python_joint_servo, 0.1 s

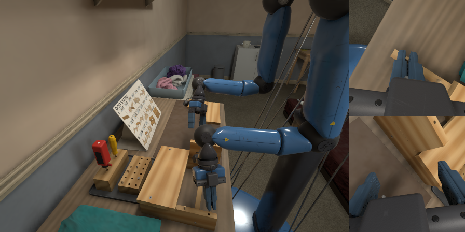R joints -7 -11 106 40 -92 -143, 352 -37 176, -5 64 -77, 48 69 55, 94. L joints 4 -19 110 -30 -99 104, 274 336 137, -17 48 -86, 94 34 0, 6. Torso joints 834. Base. Camera 325 693 681, 16 -84 -52, -98 -19 0
right.servo_j([-0.125, -0.193, 1.857, 0.699, -1.614, -2.488])
right.gripper.move(0.094)
left.servo_j([0.061, -0.338, 1.920, -0.515, -1.725, 1.808])
left.gripper.move(0.006)
torso.move(0.834)
base.move(0.000, 0.000, 0.000)

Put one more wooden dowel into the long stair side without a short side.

left.servo_j([0.063, -0.340, 1.907, -0.515, -1.708, 1.813])
left.gripper.move(0.000)
